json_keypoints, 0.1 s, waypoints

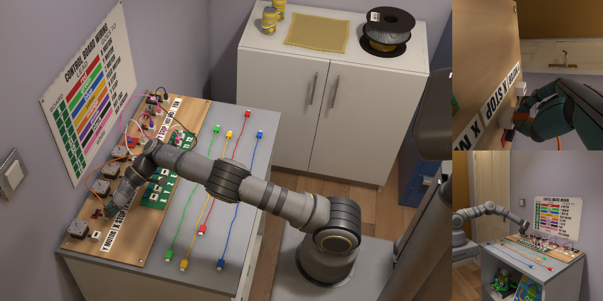R 664 -30 903, 67 13 -73, -2 99 16, 0, tips 12 33 103, 20 52 106, 6 37 53. Base. Camera 161 612 1960, 16 -66 -74, -97 -24 0
{"arm": {"points": [583.2, -45.6, 990.2, 663.7, -39.5, 900.9, 663.3, -19.8, 904.1], "thumb": [12.5, 33.0, 103.4], "index": [19.9, 51.5, 105.6], "middle": [5.9, 37.4, 52.9]}, "base": [0.0, 0.0, 0.000]}

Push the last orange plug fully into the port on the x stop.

{"arm": {"points": [582.9, -44.8, 985.4, 662.6, -38.5, 895.3, 662.2, -18.8, 898.6], "thumb": [19.6, 50.9, 95.4], "index": [17.9, 28.5, 94.6], "middle": [5.8, 37.5, 54.6]}, "base": [0.0, 0.8, 0.000]}
